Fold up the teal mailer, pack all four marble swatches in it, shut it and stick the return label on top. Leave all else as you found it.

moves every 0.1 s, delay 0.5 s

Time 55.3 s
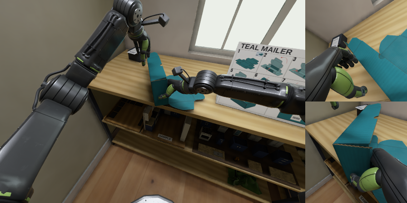C543 R508594357444582493487499599005t518544621i520564625m504563626r488563621l472562609e604550296 L490558384502600503481503402060t515491625i521415625m504417626r487414622l472415609e439551312

R512498505509488489500i500488496r500498499l499501501 L491500496502511499500
R512499504510488490500t498517492i500486496m501494498 L491500496502511498500m501500500
R513500504510488491500 L491500497502510498500
R513500504510488491500 L490500497502510499500
R514500504511489491500t497517492l500499500 L491499496502511499500
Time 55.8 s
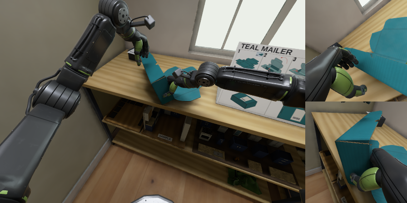C543 R514594360464593495466491593004t519544621i520564626m503562626r487561621l473559608e603545297 L486558383505600506461507408056t515488624i521418625m503417626r487417622l472415609e432555312

R515500504512489491500 L491500496502511499500
R515500504512488492500 L491500496502511499500
R515501504512488493500t497520489i500485495m500493497l501498500 L492501495502511499500
R516502504512488493500t498523487i500483494m500492497 L492501495502511499500
R516503504512488493500t498526485i499481493r501498499e508503492 L493502496502511499500
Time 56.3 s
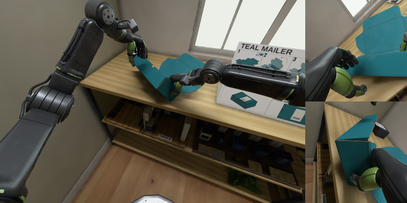C543 R523594364483598508442483579004t519544621i521564626m504562626r487561620l472560609e606544294 L482559382510599508442512420056t515488624i521418625m504417626r487417622l472415609e426559310

R516503505513488494500m500491496l500498499e507502492 L494502496502510498500
R516503505513488495500 L495502496502510498500e495503498
R515503504513488495500t498525486 L495504495502511499500
R515502504513488495500 L496505495502511499500
R515506504513488495500 L497512495502511498500
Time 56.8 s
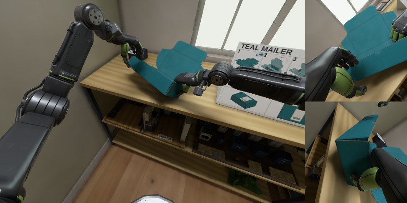C543 R532596367493596526423478560002t519545621i521563626m504561626r487561620l473559610e610546290 L478560380513599510427516434056t515488624i521418625m504417626r487417622l472415609e422561309

R514505505514488496500 L502517495502510496500
R513505504514487496500 L507523495502509496500
R512505505513487497500 L512526495502509496500
R511506505514488497500t497525486m501492497r500499500l501499500 L515526495501508496500
R511508505514488497500 L515526495501508497500
